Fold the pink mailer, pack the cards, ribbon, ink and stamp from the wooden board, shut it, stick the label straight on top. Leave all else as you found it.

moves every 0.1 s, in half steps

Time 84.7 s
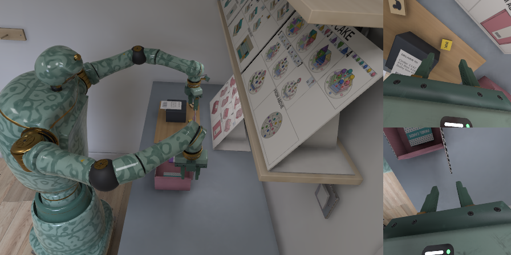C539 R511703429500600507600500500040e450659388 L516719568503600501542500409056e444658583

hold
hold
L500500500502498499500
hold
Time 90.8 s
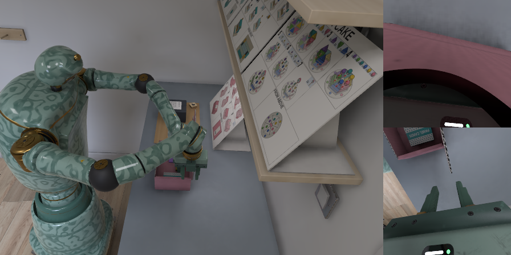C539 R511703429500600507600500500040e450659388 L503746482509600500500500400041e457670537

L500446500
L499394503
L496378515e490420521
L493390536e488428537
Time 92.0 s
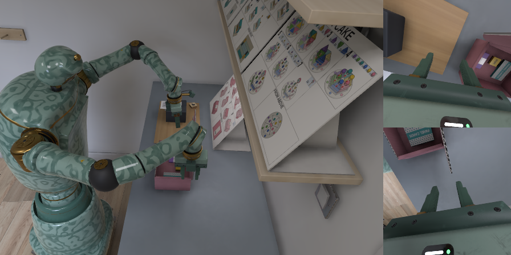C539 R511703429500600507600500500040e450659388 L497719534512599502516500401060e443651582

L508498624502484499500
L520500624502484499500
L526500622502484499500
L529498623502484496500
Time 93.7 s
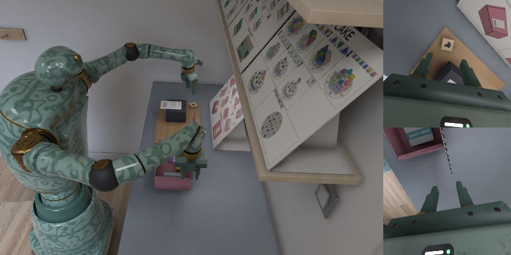C539 R511703429500600507600500500040e450659388 L512719607515598509547501412060e431661599

L516586509
L518606509500498500500
L516598509e523548477
L509572506e518534481
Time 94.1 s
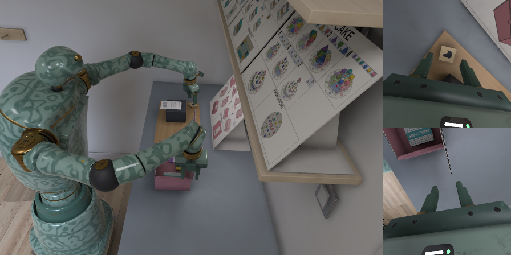C539 R511703429500600507600500500040e450659388 L516739609514599509548501412060e437671595

L505544504
L503526501
L503514501
hold
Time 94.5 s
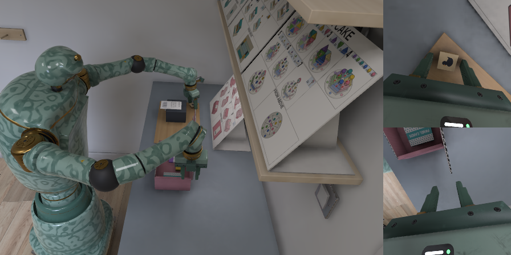C539 R511703429500600507600500500040e450659388 L516746609515598509548501412060e439675593

hold
hold
L500498500499500498469
hold
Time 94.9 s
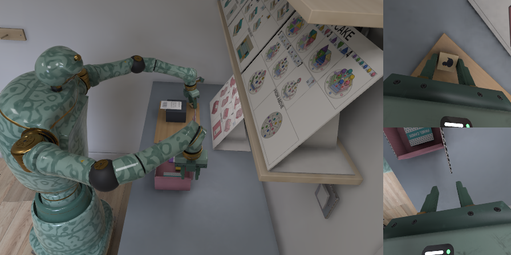C539 R511703429500600507600500500040e450659388 L517746609515598509548500412042e439675593

L497500499500500500500
hold
hold
L500498500500500500492
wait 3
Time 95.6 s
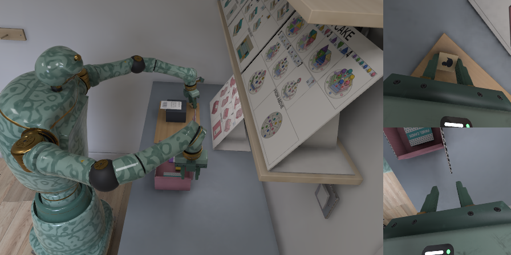C539 R511703429500600507600500500040e450659388 L517746609515598509548500412037e439675593

L489446495
L481394489
L474376476500502500500
L472390458501506502500e470440520
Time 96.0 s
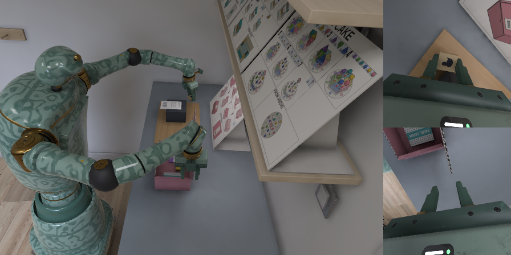C539 R511703429500600507600500500040e450659388 L514729606516598509548500412037e433666598

L470428426499510503500e477450513
L466466395498514501500
L464488382498518501500
L467496378499518503500
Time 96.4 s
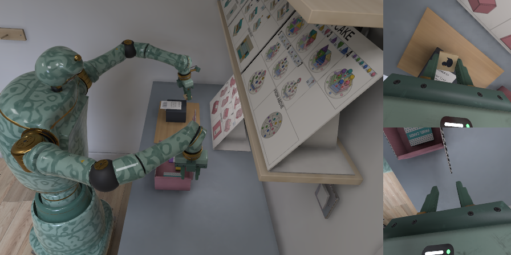C539 R511703429500600507600500500040e450659388 L507719586517598508538501408037e428658601

L466500376499516503500
L466500374498518501500
L467498375498518501500e523476470
L466498376498516501500
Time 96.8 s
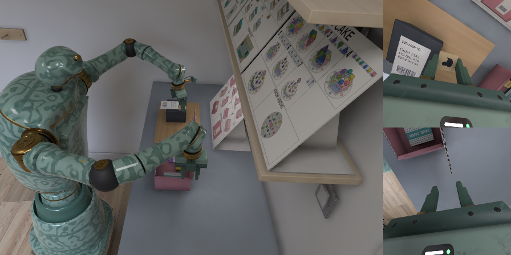C539 R511703429500600507600500500040e450659388 L501719559517598506526501403037e432654596

L467500375498518501500
L474502375498518501500
L484500376500516500500
L490498374500516500500
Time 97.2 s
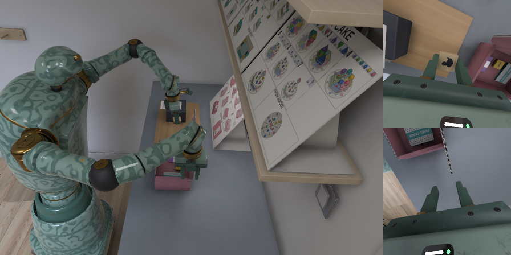C539 R511703429500600507600500500040e450659388 L496719532517598504514501401037e441650584

L495500374498518501500
L498500374497518499500
L492504376499512498500
L480508376499508498500
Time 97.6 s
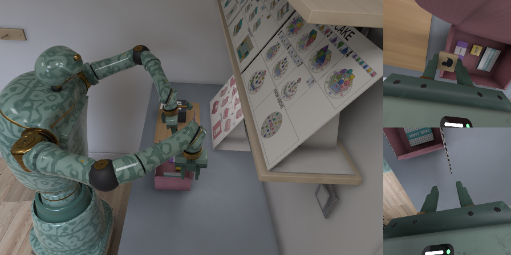C539 R511703429500600507600500500040e450659388 L495720504517599502502501400037e450650564

L471512377
L467514390
L479508432
hold
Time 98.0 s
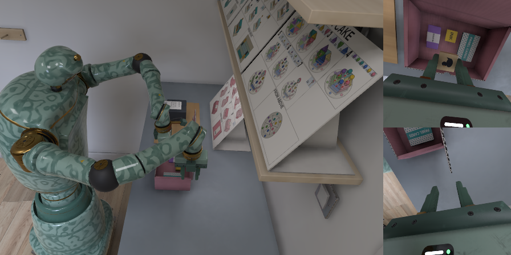C539 R511703429500600507600500500040e450659388 L490722482518598501500501400037e454650546

hold
L499498503
L497504499
L497534499
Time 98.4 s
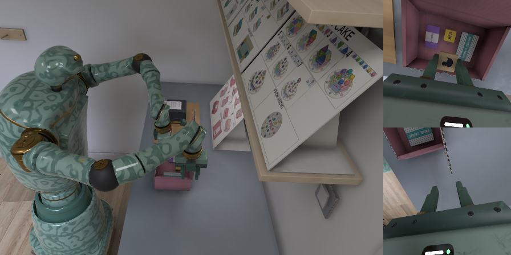C539 R511703429500600507600500500040e450659388 L490723481518598500500500400037e454650546

L497568499
L500582500
L500580500e509542489
L498560501
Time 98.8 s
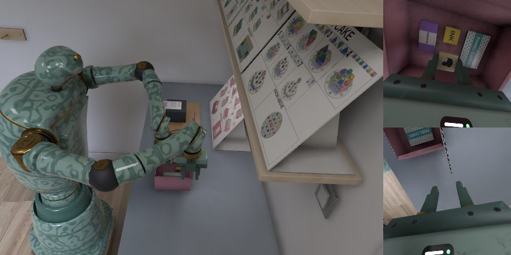C539 R511703429500600507600500500040e450659388 L490737481517598501500501400037e456660544

L498540501
L498524501
L497516499
hold
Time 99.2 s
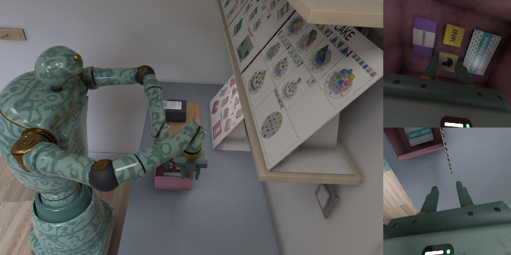C539 R511703429500600507600500500040e450659388 L490746481518598501500501400037e457664543

L500500500500500500515
L500498500500500500509
hold
hold
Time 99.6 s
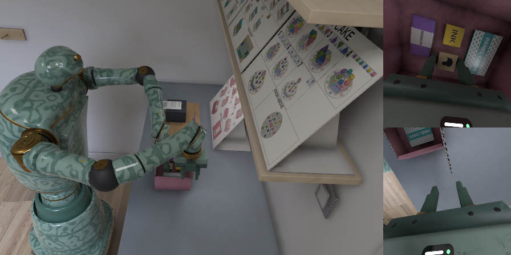C539 R511703429500600507600500500040e450659388 L490747481518598501500501400046e457664543

hold
hold
L498458501
L498416501
L498400501
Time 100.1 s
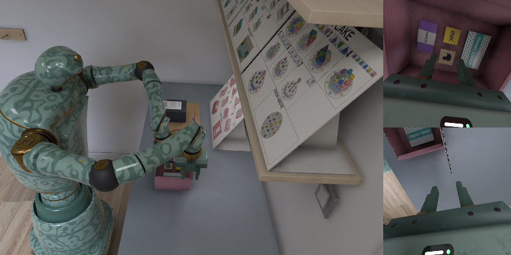C539 R511703429500600507600500500040e450659388 L490738481518598500500500400046e456658544

L498404508500502500494
L502416532495518496500
L505428554492538491500
L506450578488550489500
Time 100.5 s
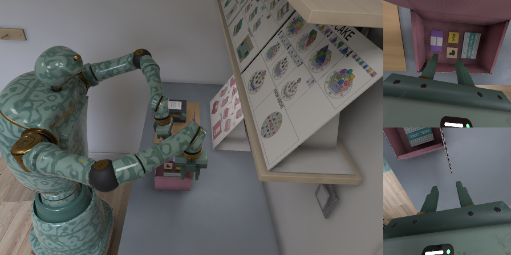C539 R511703429500600507600500500040e450659388 L491718490522597492481496402040e452650556

L507470589487556487500
L507480594487560487500
L508482595487560487500
L508482595486558486500
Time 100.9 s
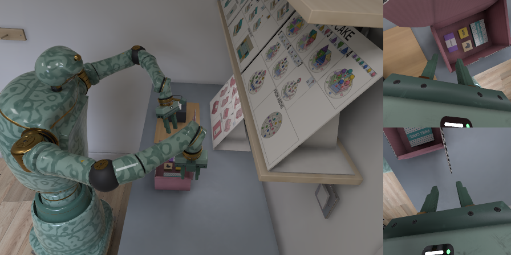C539 R511703429500600507600500500040e450659388 L492713511523593472439491421040e443659585

L507480594486558486500
L512480593487560487500
L522482587487560487500
L547488560486560486500
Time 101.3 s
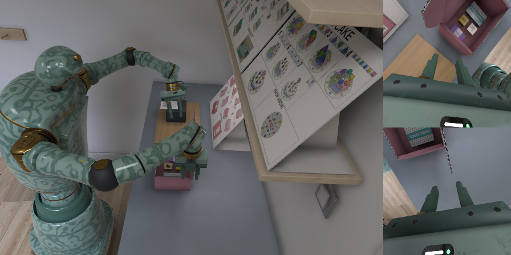C539 R511703429500600507600500500040e450659388 L495710529517588455413492451040e431668600

L575494529487560484500e537520466
L588500502488558486500e564514431
L587500486488552486500
L555502485492534488500
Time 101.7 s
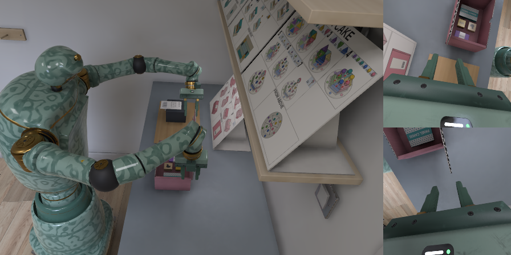C539 R511703429500600507600500500040e450659388 L514709531501581441400499497040e443672587

L519502489
L502498496501502497500
hold
hold
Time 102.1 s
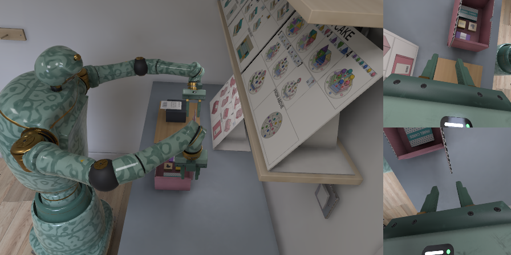C539 R511703429500600507600500500040e450659388 L515709531501581441400501500040e445673584

hold
hold
R510500522500498500500 L496498479501500502500
R521500546501496502500 L493498457
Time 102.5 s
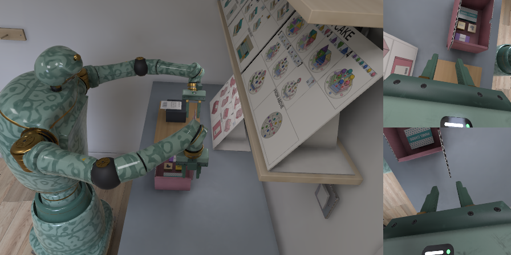C539 R513703432500600507600500501040e451659390 L514709527500581441400500500040e446673583

R517500558499494503500 L496500450499500503500
R504498557 L496500455
R497498536500498500500 L497498471
hold
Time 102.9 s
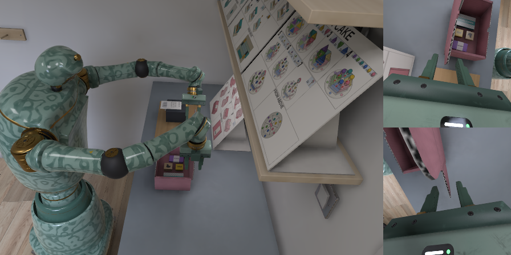C539 R514703441498600507600501503040e454659400 L514709520499581441400499500040e448673579

hold
R500498500500500500460 L498498501500500500460
hold
R497498499
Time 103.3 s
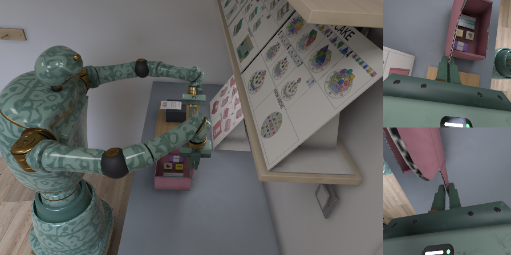C539 R514703442498600507600502503002e455659400 L514709520499581441400499500002e448673579

hold
hold
hold
R492498498501518497500 L492500498500484500500
R483498499501536497500 L483500497500466500500
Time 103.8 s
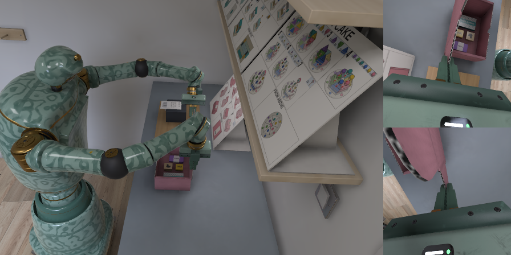C539 R514703441498600507600501502002e454659399 L514709520500581441400499498002e447673581

R481498501501540497500 L481500496500462500500
R483498499501540497500e488480479 L486500493500466500500e477486534
R483498499501540497500 L489500491500468500500
R481498501501540497500 L489500488502468499500
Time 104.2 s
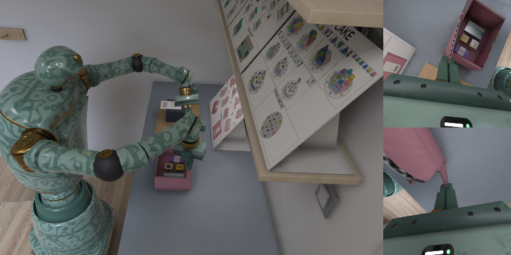C539 R510703441503600506595499468002e451655393 L511709518520580444405501468002e441671590

R481498501501542497500 L491502487502468499500
R483498499502542496500 L493502486502470499500
R484498501501542494500 L494502484500470500500
R482498502501542494500 L496502483500470500500
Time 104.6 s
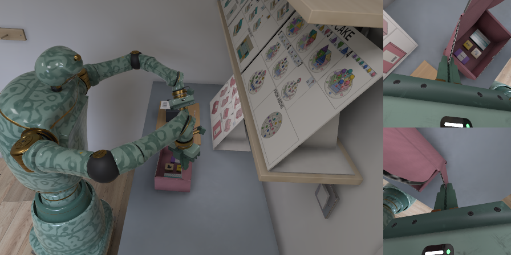C539 R506704441507600505580498439002e449652390 L510709515535579450416503446002e439669593

R483498504501542494500 L497504481501470497500
R485498503501542494500 L497504481501472497500
R486498504503544493500 L498504479499472498500
R487500506503544493500 L500504478499472498500
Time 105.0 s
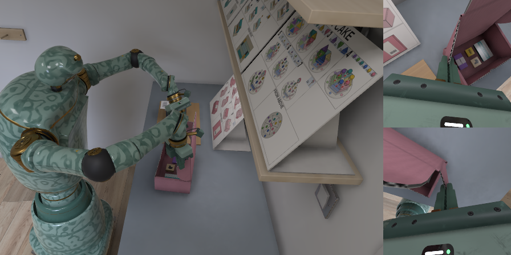C539 R502704442511599503555496417002e447648388 L510710511548577458430504429002e439666591

R487500506503544493500 L502504477499472498500
R488500508503542493500 L502504477497472499500
R491500508503542493500 L503504479497472499500
R492500510504544492500e494476509 L502504477497472499500
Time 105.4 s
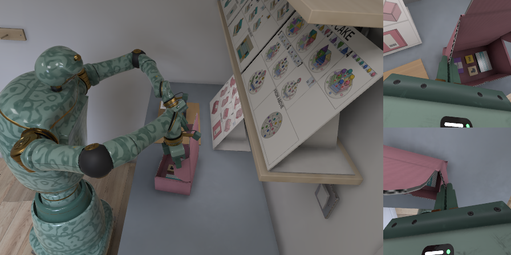C539 R500705443515599500525496403002e445644388 L510710506558574467448504415002e443664587

R492500510504544492500 L503506476496472498500
R494500509503542491500 L503506476496472498500
R495502511503542491500 L503506476496472498500
R498500511503542491500 L503506476496472498500
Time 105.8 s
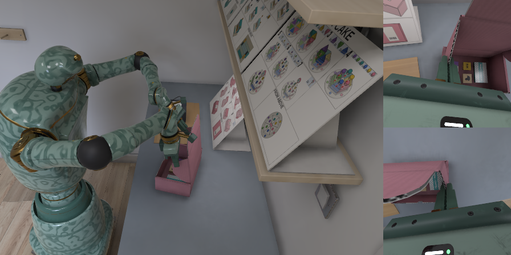C539 R498705445519598496491498400002e445640391 L511711501567571478468502405002e447664579

R498500511504542492500 L503506479494470499500
R499500510505538489500 L503508479493472497500e519496456
R493506507501526483500 L501512487495486489500e510506479
R483512504495512474500 L497518495494500480500e501524504
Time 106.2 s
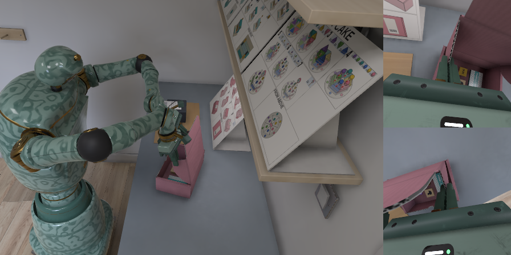C539 R498707447526596492465501407002e444636394 L512712496574566487485498401002e451664572

R479516504493504471500 L491522501493504476500
R477516506492504469500 L491522501492502474500
R480520506492504469500 L492524503493502471500
R481520508492502469500 L492524503493502471500
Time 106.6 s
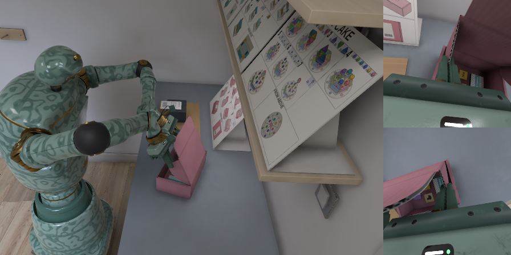C539 R494711448546587484462504408002e442632397 L511716496586547481481495402002e450674575

R481518508494500473500 L492524503493502476500
R484514506494500477500 L492520503495500482500
R492508503 L494512502498500489500
hold
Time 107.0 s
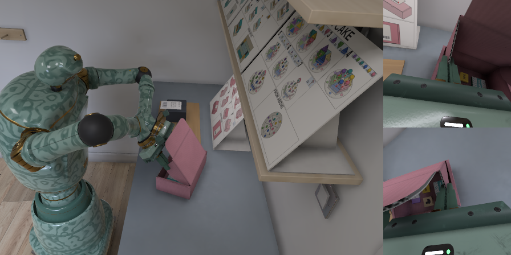C539 R491715449559578480462505408002e443630403 L509720496592532478479494402002e448683577

R498498501502498499500
hold
hold
R499496503502500499529 L499502503504504499500
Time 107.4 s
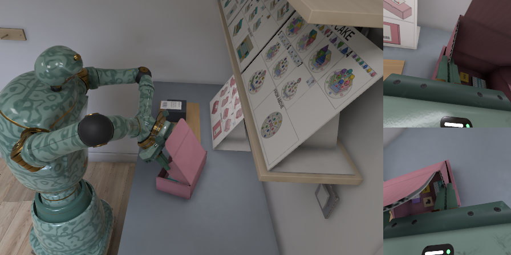C539 R491715449559578480462505408003e443630403 L509720496592532478479494403002e448683577

L501502504506508498500
R498498501 L502502506506508498500e497484509
R494496499 L502500506506508498500
R477476498
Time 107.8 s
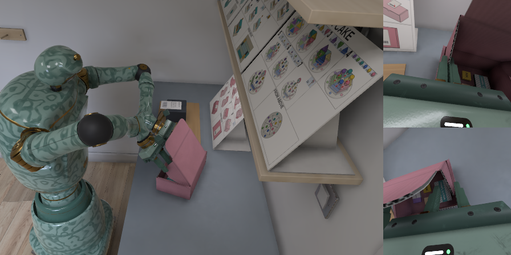C539 R490714449559578480462506408031e443630403 L509720497591532473472499404002e447680579

R461452495
R457454471e464478454 L498500501
R465466444497496502500e472514411
R482468430489472512500e464542375
